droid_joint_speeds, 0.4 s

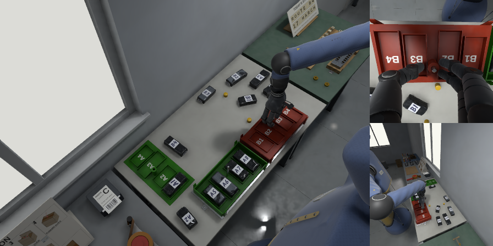R joints 104 61 -123 122 -72 2 54, 558 -391 102, -13 2 -99, -6 100 3, 34, tips 0 -29 177, 15 27 178, -15 28 178. Torso joints 755. Base. Camera 153 425 1402, 44 -31 -84, -64 -76 -6

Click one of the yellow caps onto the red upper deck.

[0.04, 0.01, 0.02, 0.02, -0.04, 0.04, 0.01, 0.77, 0.000, 0.000, 0.000, 0.000, 0.000, 0.000, 0.000, 0.000, 0.000, 0.000, 0.000, 0.000, 0.000]
